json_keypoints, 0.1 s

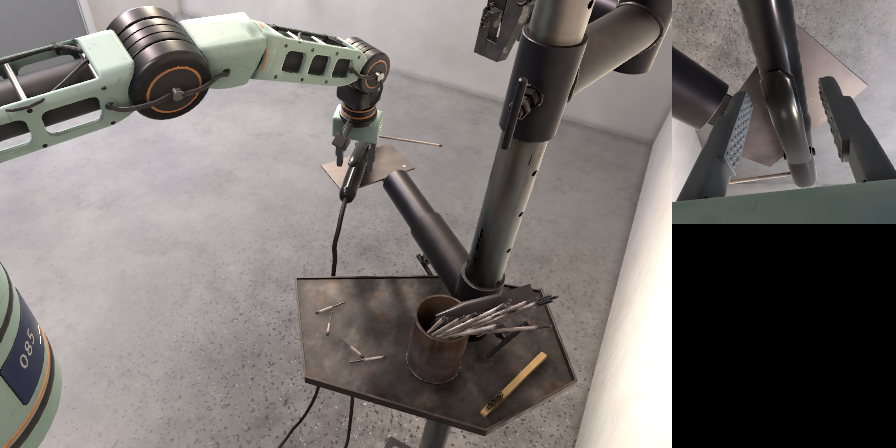R 738 302 125, 1 7 -100, -87 49 3, 51. Camera 458 -538 818, 20 69 -70, 96 -27 1
{"arm": {"points": [736.9, 294.3, 244.7, 768.7, 285.0, 124.0, 706.8, 319.7, 125.9]}}

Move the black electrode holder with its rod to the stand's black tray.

{"arm": {"points": [737.1, 295.3, 216.2, 768.8, 286.5, 95.4, 706.9, 321.1, 97.5]}}
